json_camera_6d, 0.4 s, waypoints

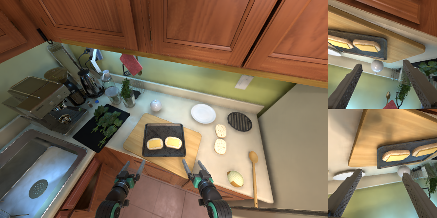R 150 287 641, -16 -27 95, -96 -17 -21, 80. L -150 289 639, 17 -27 95, -96 17 22, 80. Base. Head 0 52. Camera 1727, 0 -61 -79
{"right": {"position": [0.150, 0.287, 0.641], "rotation": [-0.217, 0.949, 0.229, -0.962, -0.168, -0.214], "gripper": 0.080}, "left": {"position": [-0.150, 0.289, 0.639], "rotation": [0.219, 0.949, 0.227, -0.961, 0.171, 0.215], "gripper": 0.080}, "base": [0.000, 0.000, 0.000], "head": [-0.001, 0.909]}

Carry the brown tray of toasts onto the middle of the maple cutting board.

{"right": {"position": [0.150, 0.294, 0.627], "rotation": [-0.218, 0.948, 0.232, -0.962, -0.169, -0.216], "gripper": 0.080}, "left": {"position": [-0.150, 0.296, 0.626], "rotation": [0.220, 0.948, 0.229, -0.961, 0.170, 0.217], "gripper": 0.080}, "base": [0.000, 0.000, 0.000], "head": [-0.001, 0.909]}
